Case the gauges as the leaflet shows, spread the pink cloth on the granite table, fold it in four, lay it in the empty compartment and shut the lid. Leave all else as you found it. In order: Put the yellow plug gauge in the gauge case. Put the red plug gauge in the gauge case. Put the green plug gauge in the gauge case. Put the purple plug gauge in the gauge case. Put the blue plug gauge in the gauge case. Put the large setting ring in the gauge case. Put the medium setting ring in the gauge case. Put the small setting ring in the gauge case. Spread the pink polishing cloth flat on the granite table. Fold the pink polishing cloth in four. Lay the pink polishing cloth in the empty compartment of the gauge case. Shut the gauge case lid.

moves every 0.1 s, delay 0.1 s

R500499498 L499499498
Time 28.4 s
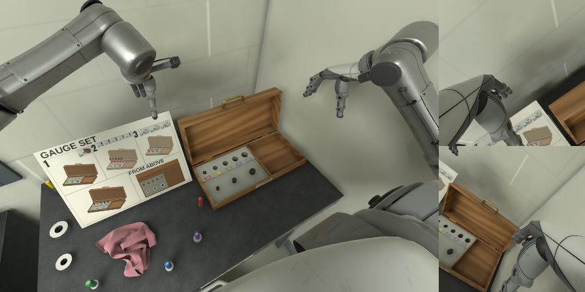C550 R580599374500600500455500589104t509490633i525612635m507613635r489613631e630599291 L448600376500600500545500411104t509510633i525388635m506387635r489387631e395559294 E473550

L499496498
L500491498
L500488498
L499488498
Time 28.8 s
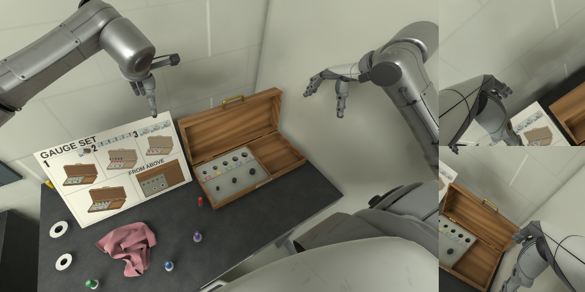C550 R580599374500600500455500589104t509490633i525612635m507613635r489613631e630599291 L449598376500600500545500411104t509510633i525388635m506387635r489387631e395558294 E473550

L499491498
L500495498
hold
hold
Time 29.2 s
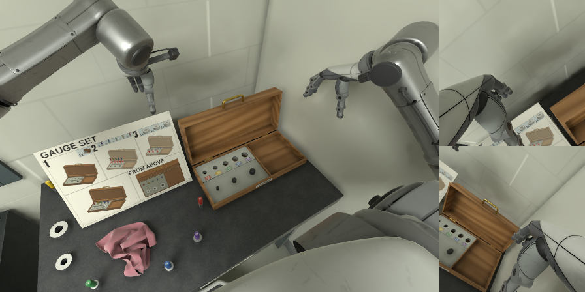C550 R580599374500600500455500589104t509490633i525612635m507613635r489613631e630599291 L449595376500600500545500411104t509510633i525388635m506387635r489387631e395555295 E473550

hold
hold
L499499498
L499498497
hold
hold
L499499498
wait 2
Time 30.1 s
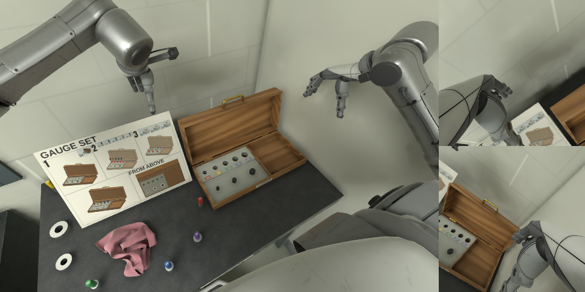C550 R580599374500600500455500589104t509490633i525612635m507613635r489613631e630599291 L448594376500600500545500411104t509510633i525388635m506387635r489387631e395555294 E473550

R499503498e499504502 L500504498e502507501
R499511498e499513502 L500512498e502515501
R499519499e499520501 L500520498e502521501
R499524499e499522500 L499524499e501522501
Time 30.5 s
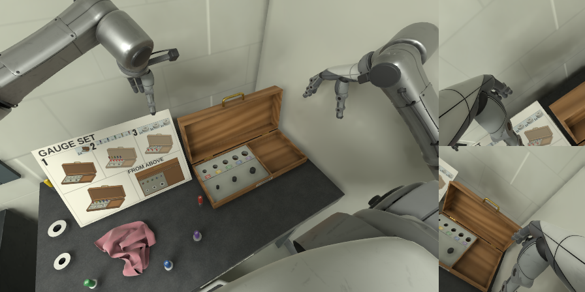C550 R580599374500600500455500589104t509490633i525612635m507613635r489613631e630598291 L448595376500600500545500411104t509510633i525388635m506387635r489387631e395555295 E473550

R500523499e500522500 L499523499e501522501
R500521498e500522501 L499521498e501522501
R500518498e500521502 L500518497e502522501
R499513498e500517504 L500513498e502519501
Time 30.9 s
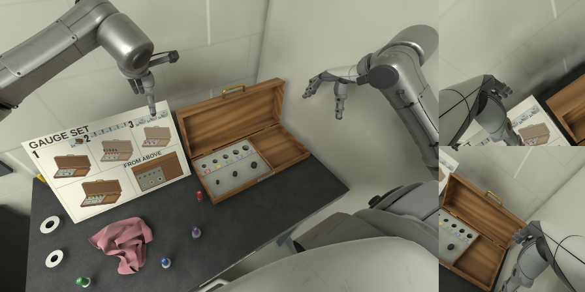C550 R580600374500600500455500589104t509490633i525612635m507613635r489613631e630598291 L448596376500600500545500411104t509510633i525388635m506387635r489387631e395555294 E473550

R499506498e500509504 L500506498e502511502
hold
hold
hold
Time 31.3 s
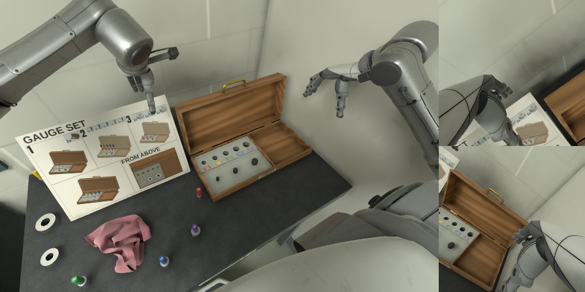C550 R580599374500600500455500589104t509490633i525612635m507613635r489613631e630599291 L448594376500600500545500411104t509510633i525388635m506387635r489387631e395556294 E473550

L499500499
E501500
E512501
E529501
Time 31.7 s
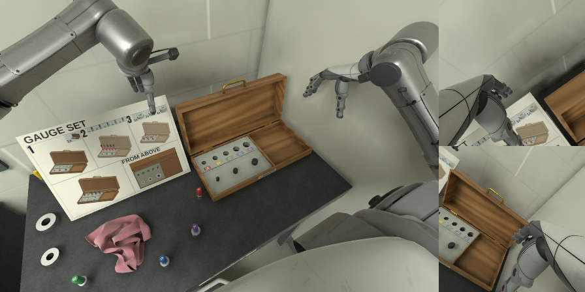C550 R580599373500600500455500589104t509490633i525612635m507613635r489613631e630599291 L449595376500600500545500411104t509510633i525388635m506387635r489387631e395556295 E473550

E540502
E534502
hold
hold
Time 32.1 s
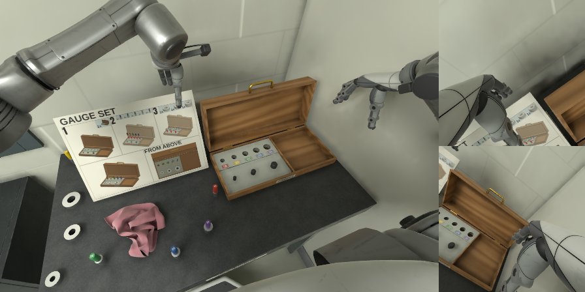C551 R600599361500600500468500595104t509490633i525612635m507613635r489613631e638599272 L470595382500600500532500405104t509510633i525388635m506387635r489387631e405556309 E481550

hold
hold
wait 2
L496495490
L493490481
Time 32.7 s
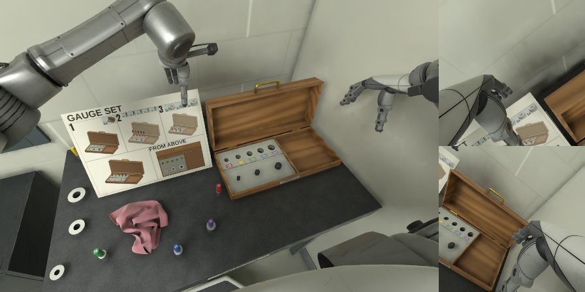C551 R602599359500600500470500595104t509490633i525612635m507613635r489613631e638599269 L473595383500600500530500405104t509510633i525388635m506387635r489387631e407556311 E482550

L489484470
L484482462
L479485458
L475491458
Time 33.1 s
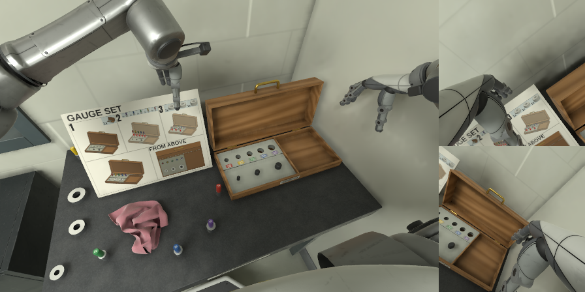C551 R602599359500600500470500595104t509490633i525612635m507613635r489613631e638599269 L468589371500600501530501405104t509510633i525388635m506387635r489387631e398553307 E482550

Re500500502 L473495458e467490480
L472497458e467488478
L472497459
L473498461
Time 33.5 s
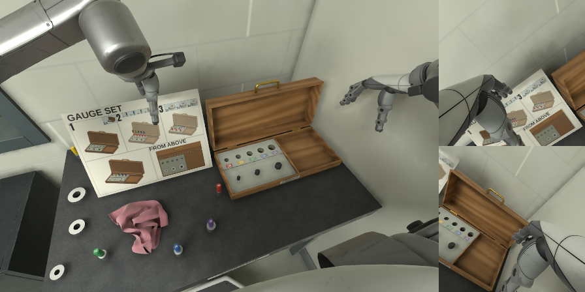C551 R602599359500600500470500595104t509490633i525612635m507613635r489613631e639599269 L457586354500600501530501405104t509510633i525388635m506387635r489387631e384549298 E482550

L479498469e478492480
L486499479e485484485
L493499489
L497499496
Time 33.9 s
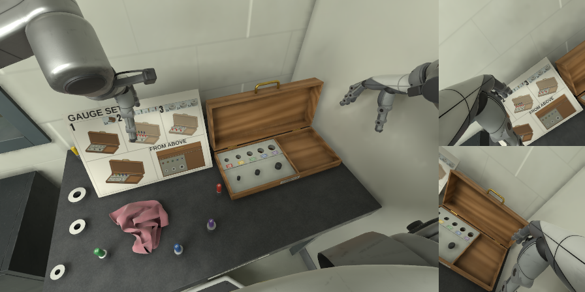C551 R602598359500600500470500595104t509490633i525612635m507613635r489613631e639599270 L449586341500600501530501405104t509510633i525388635m506387635r489387631e374545290 E482550

hold
hold
hold
L500500497500500499500
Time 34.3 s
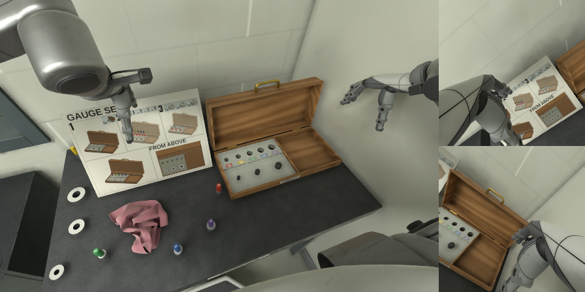C551 R602598359500600500470500595104t509490633i525612635m507613635r489613631e639598270 L448585340500600500530500405104t509510633i525388635m506387635r489387631e373544289 E482550

L503503495498500497500
L506506492496500494500e499504499
L510508488495500491500e497503497
L514510484493500488500e496504496
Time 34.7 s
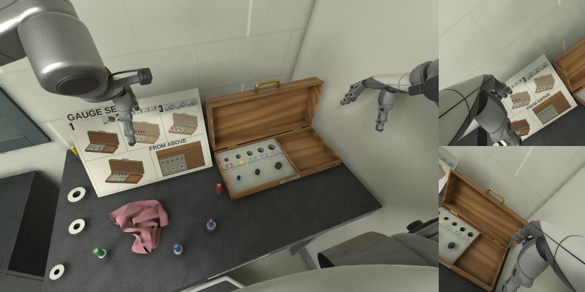C551 R602598359500600500470500595104t509490633i525612635m507613635r489613631e639599270 L450587338504600497530495405104t509510633i525388635m506387635r489387631e372545288 E482550

Re500499502 L517511479490499484500e494506494
Re500501502 L520511476487498481500e493508493
L524508472485496478500e493509492
Re500498501 L527503470482494475500e491510490
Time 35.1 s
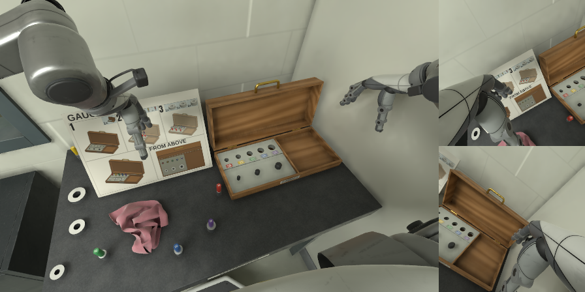C551 R602598359500600500470500595104t509490633i525612635m507613635r489613631e639599270 L458592330526595483528475407104t509510633i525388635m506387635r489387631e370547286 E482550

L528497469479491472500e489513488
L528489471477488469500e488514485
L526479476474484467500e487514483
L522470482472481466500e488515482
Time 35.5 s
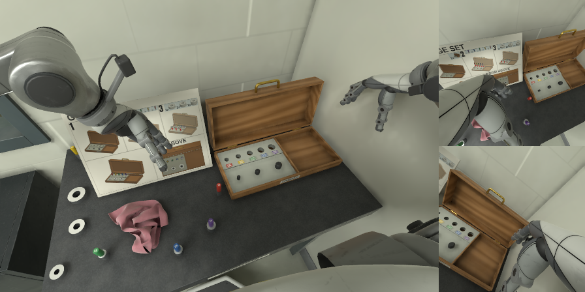C551 R602599359500600500470500595104t509490633i525612635m507613635r489613631e639598270 L472590316564568464522439424104t509510633i525388635m506387635r489387631e366552281 E482550

L516462491469479466500e488517481
L508454503467476465500e488516479
L498450515464474464500e486519475
L485449526462472464500e486518473
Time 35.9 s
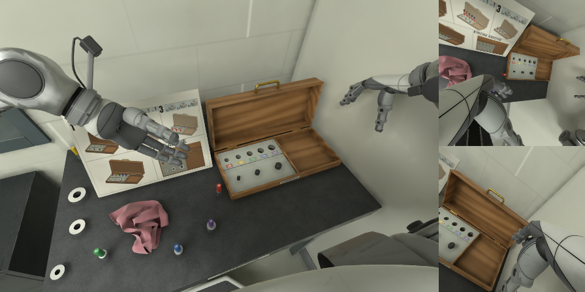C551 R602599359500600500470500595104t509490633i525612635m507613635r489613631e639599270 L482572313595511472501406465104t509510633i525388635m506387635r489387631e361557273 E482550

L471452537461471465500e486517471
L457458546460470464500e488517471
L444467552458470464500e488516469
L432481555457470464500e489516468
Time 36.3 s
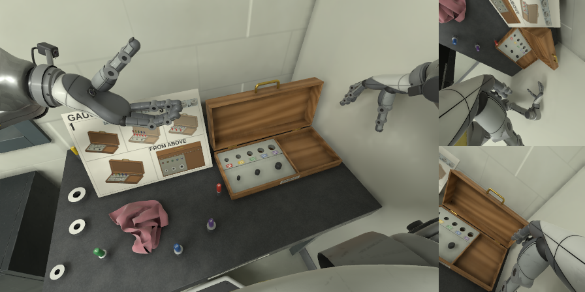C551 R602598359500600500470500595104t509490633i525612635m507613635r489613631e639599270 L471549331588460524456411513104t509510633i525388635m506387635r489387631e355562261 E482550

L422496554456470464500e490514467
L415513549456470464500e491513466
L411528541456470465500e493511469
L410542531456471465500e494510469
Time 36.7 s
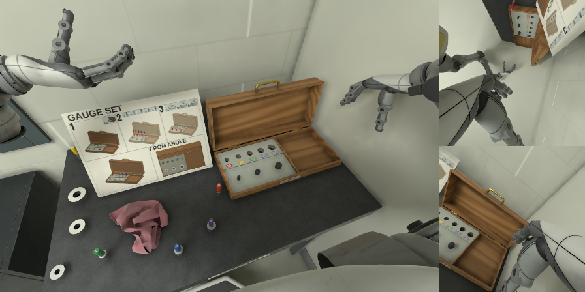C551 R602598359500600500470500595104t509490633i525612635m507613635r489613631e639599270 L437546357541463583411463527104t509510633i525388635m506387635r489387631e350566248 E482550

L411554519456472465500e494506467
L415562505457472466500e495504468
L419566490459472467500e496503466
L422566474460471468500e497502463
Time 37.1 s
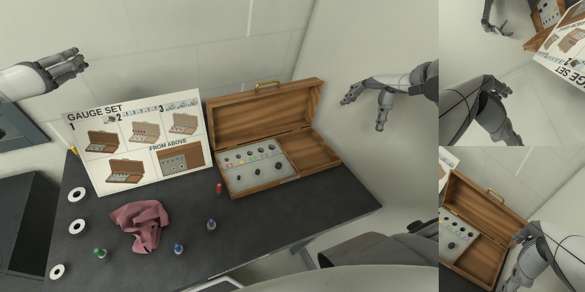C551 R602598359500600500470500595104t509490633i525612635m507613635r489613631e639598270 L397571368496518598403521492104t509510633i525388635m506387635r489387631e347567234 E482550

L426563459461471470500e498500460
L435554449465473474500e499496460
L446541445470476479500e501494463
L457529446474479483500e502492466
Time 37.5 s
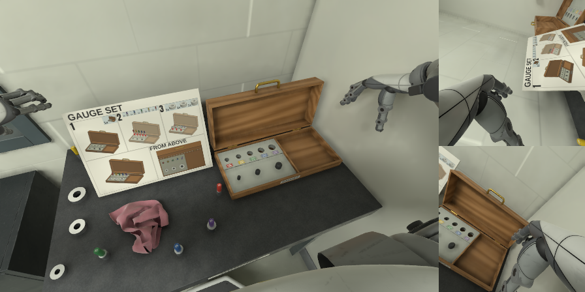C551 R602598359500600500470500595104t509490633i525612635m507613635r489613631e639598270 L365600352482573566433540438104t509510633i525388635m506387635r489387631e346565217 E482550

L467519449477482486500e502488471
L476514453480485489500e502487476
L483509457482488491500e502485481
L488505462484490491500e502487486
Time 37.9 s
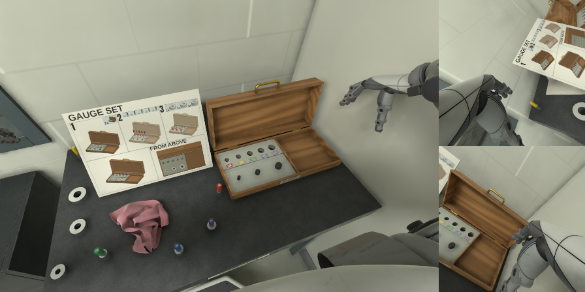C550 R602599360500600500470500595104t509490633i525612635m507613635r489613631e639599270 L350612329488594533461526412104t509510633i525388635m506387635r489387631e347560204 E482550

L492503467486491492500e502488488
L495502471488493494500e501490491
L497500477490495495500e502491492
L499499482492496496500e501493496
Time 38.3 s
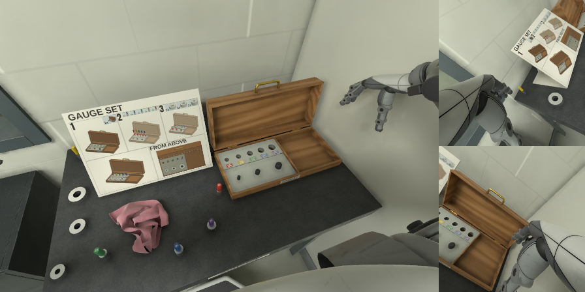C550 R602598360500600500470500595104t509490633i525612635m507613635r489613631e639598270 L346614314497599512476511404104t509510633i525388635m506387635r489387631e348554197 E482550

L499499487495497498500e501497496
L500499492497499499500e500499500
hold
hold
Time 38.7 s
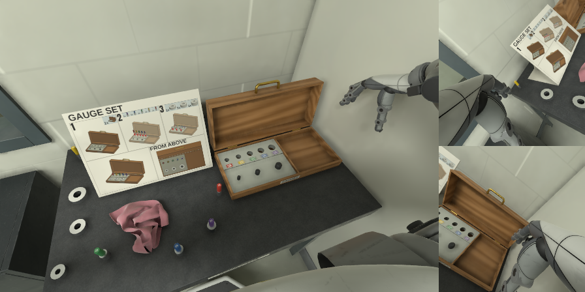C550 R602599360500600500470500595104t509490633i525612635m507613635r489613631e639599270 L346615308501600504480504402104t509510633i525388635m506387635r489387631e348552195 E482550

hold
hold
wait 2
L501499499
L502499499
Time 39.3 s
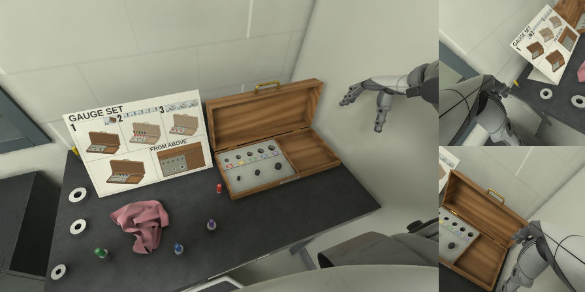C550 R602599360500600500470500595104t509490633i525612635m507613635r489613631e639599270 L346615308501600503480503402104t509510633i525388635m506387635r489387631e348552195 E482550

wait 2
L500499499
hold
Rm500499500
Ri498500500m499487501r500493501
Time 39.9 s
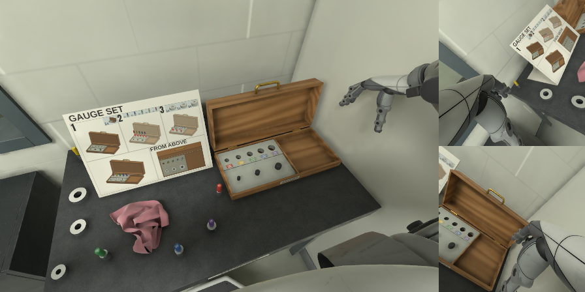C550 R602599360500600500470500595104t509490633i525612635m507613635r489613631e639599270 L346615308501600503480503402104t509510633i525388635m506387635r489387631e348552195 E482550

Ri495500500m498454486r499465497
Ri493500499m499443464r500435471
Ri494500499m501453451r500442448
Rm502479463r503469446
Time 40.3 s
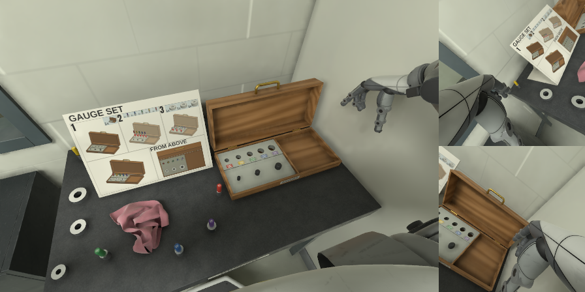C550 R602599360500600500470500595079t509490633i519612635m505559611r487559616e639599270 L346615308501600503480503402104t509510633i525388635m506387635r489387631e348552195 E482550

Rm501494483r501493472
Rm501498492r501499492
Rm500500495r500500496
hold
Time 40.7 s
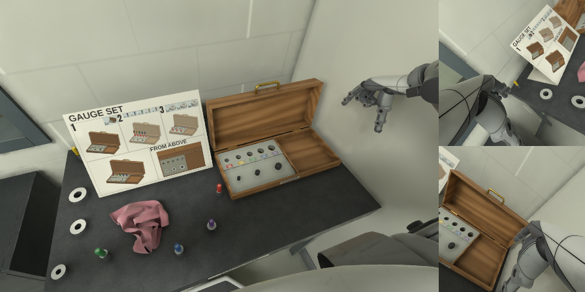C550 R602599360500600500470500595074t509490633i517612634m507547583r489543575e639599270 L346615308501600503480503402104t509510633i525388635m506387635r489387631e348552195 E482550

hold
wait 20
Li499500500m500507500r500502500
Li496500500m499528494r499521500
Li493500500m499554474r499555485
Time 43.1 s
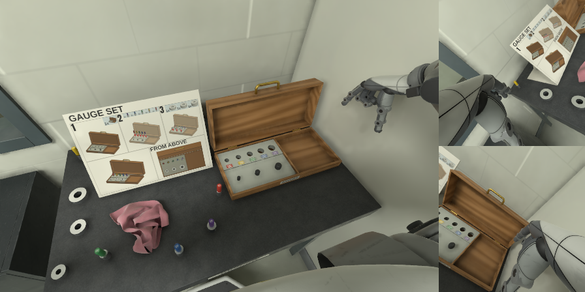C550 R602599360500600500470500595074t509490633i517612634m507547580r489543572e639599270 L346615308501600503480503402104t509510633i525388635m506389635r489387631e348552195 E482550

Li493500500m500555451r500563458
Lm501534457r501544444
Lm501511476r502516457
Lm501502492
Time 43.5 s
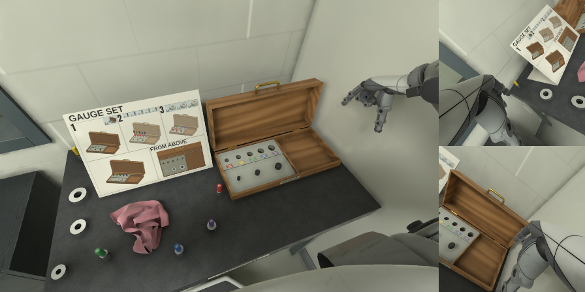C550 R602599360500600500470500595074t509490633i517612634m507547580r489543572e639599270 L346615308501600503480503402074t509510633i517388634m506451591r488455592e348552195 E482550

Lm500501494r501500494
Lr500500498
hold
L501500501t501496501i500507502
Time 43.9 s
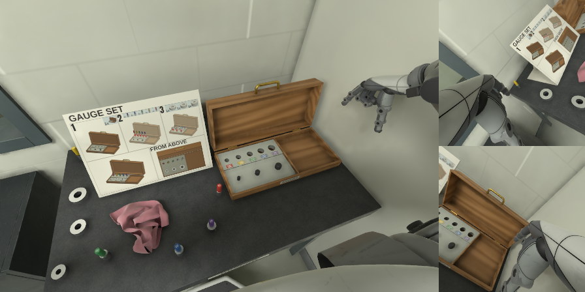C550 R602599360500600500470500595074t509490633i517612634m507547580r489543572e639599270 L346615308501600503480503402074t509510633i517388634m507453581r490457572e348552195 E482550

L503503509t501492501i499511502
L505508520500499500500t502490501i500513501
L507512532t502490500i500511500
L508516541t501491499i500509499
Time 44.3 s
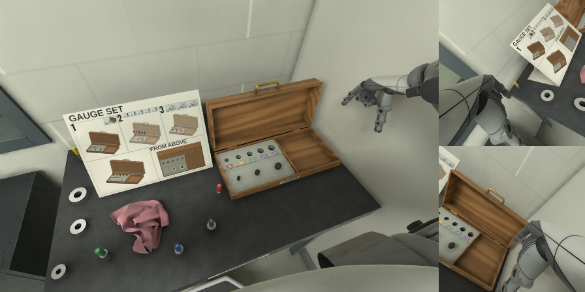C550 R602599360500600500470500595074t509490633i517612634m507547580r489543572e639599270 L347617312501600503480503402060t510502634i516399636m506453580r489457572e347558200 E482550

L510517545t502491500i500509500
L511517545t502490500i500510500
L511517544t502490500i500510500
L510517544t502490500i500511500
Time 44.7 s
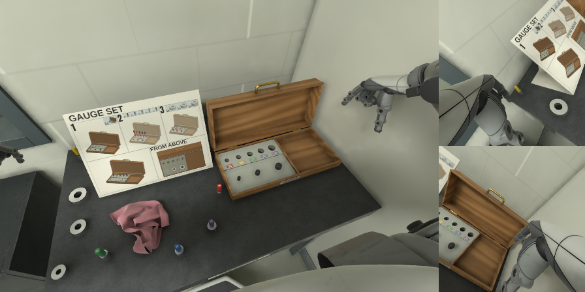C551 R602599360500600500470500595074t509490633i517612634m507547580r489543572e639599270 L351625331501600502480503402043t512491634i516411636m506453580r489457572e348575218 E482550

L510517545t502490500i500511500
L510517545t501492500i500511500
L510517545t501493500i500506500
L509517544t501492500i500505499
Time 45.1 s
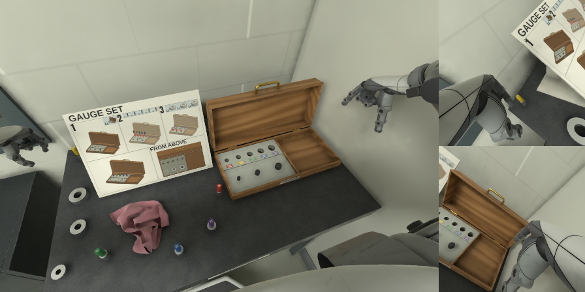C551 R602599359500600500470500595074t509490633i517612634m507547580r489543572e639599270 L356633351501600502480503402024t514479634i517424636m506453580r489457572e353586238 E482550

L509517543t500501500i500503499
L508518538t501489498i502517496m500500498r500500498
L505518524t500499500i499500500m500499500r500500499
L502515510t500497500i499498501m500500501r500500501
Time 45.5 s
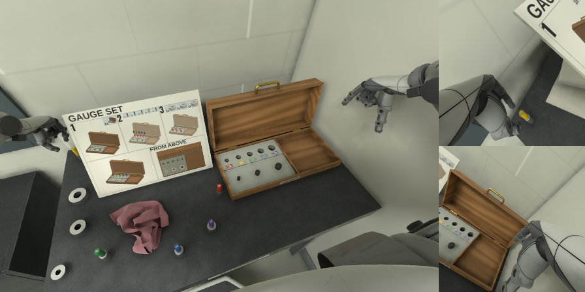C551 R602599359500600500470500595074t509490633i517612634m507547580r489543572e639599269 L360641370501600502480503402015t515474634i517432634m507453580r489457571e361591257 E482550

L500508502t500496499i500501500m500500501r500500501
Lt501480494i503519493m500500497r500499498
Lt500500501i500497501m500499500r500499500
L499500498t499505502m500500501r500500501
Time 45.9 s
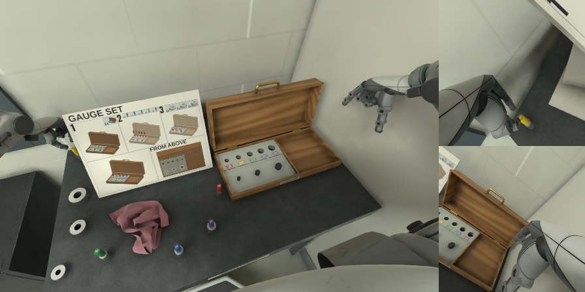C551 R602599359500600500470500595074t509490633i517612634m507547580r489543572e639599269 L360645374501600503481503402002t516464632i518439633m507453579r489457571e364593260 E482550

Li498486504
hold
L499499499
hold
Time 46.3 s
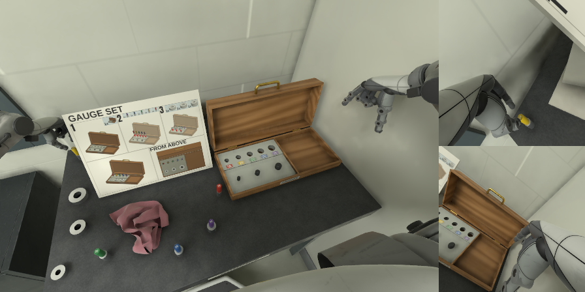C551 R602599359500600500470500595074t509490633i517612634m507547580r489543572e639599269 L360645373501600503481503402011t515469634i517430635m507453580r489457572e364593260 E482550

L499499499
hold
hold
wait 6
L501506498
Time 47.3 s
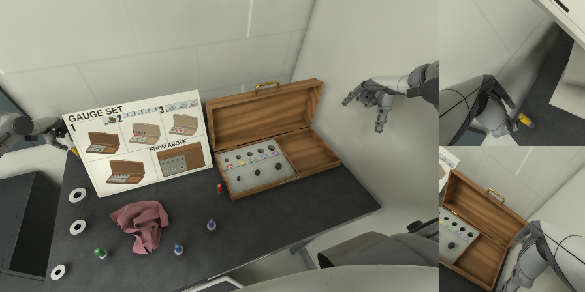C551 R602599359500600500470500595074t509490633i517612634m507547580r489543572e639599269 L360645373501600503481503402012t515469634i517430635m507453580r489457572e364593260 E482550

L502513498501500499500
L501517498
L501517499
L500515499
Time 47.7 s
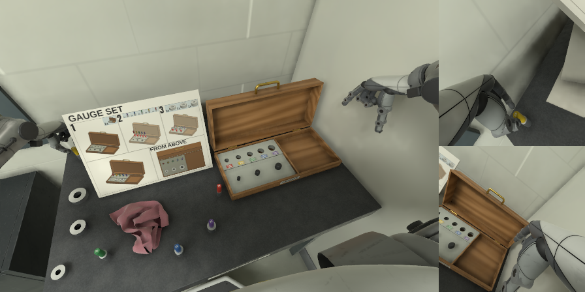C551 R602599359500600500470500595074t509490633i517612634m507547580r489543572e639599269 L360651373502600504481504402012t515469634i517430635m507453580r489457572e365595260 E482550

L500512499
L500507498
hold
hold
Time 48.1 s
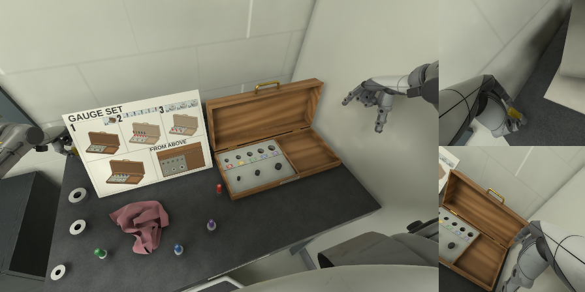C551 R602599359500600500470500595074t509490633i517612634m507547580r489543572e639599269 L360656373502600504481504402012t515469634i517430635m507453580r489457572e367598261 E482550

Lt500499500i499502500
Lt501495500i500505500
hold
Lt501496500i501505500
L500499499t501496500i501505500
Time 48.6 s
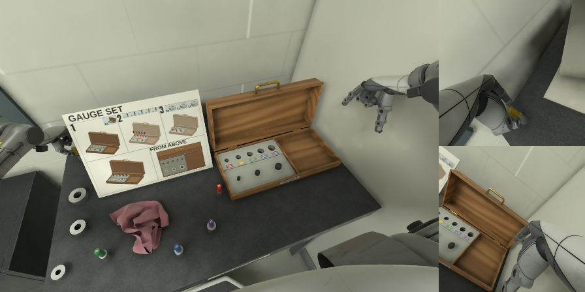C551 R602599359500600500470500595074t509490633i517612634m507547580r489543572e639599269 L360656373501600504481504402006t516465634i517434636m507453580r489457572e367598261 E482550

Lt500501500i501505500
Lt500495498i500506498m500500499r500500499
Lt501488496i501511496m500500497r500500497
Lt502481494i502515494m500500496
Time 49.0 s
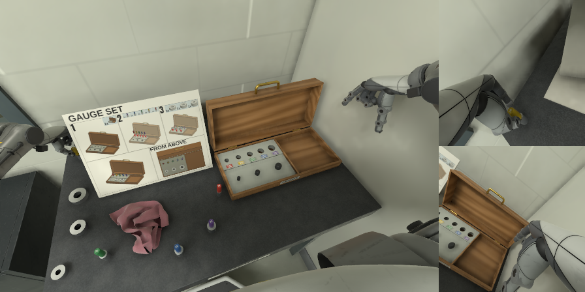C551 R602599359500600500470500595074t509490633i517612634m507547580r489543572e639599269 L360656373501600504481504402004t516465634i517437636m507453580r489456571e367598261 E482550

Lt502482494r500500497
Lt502482494i503515494m500500497r500500497
Lt502483495m500500497r500500497
Lt502483495m500500497r500500497
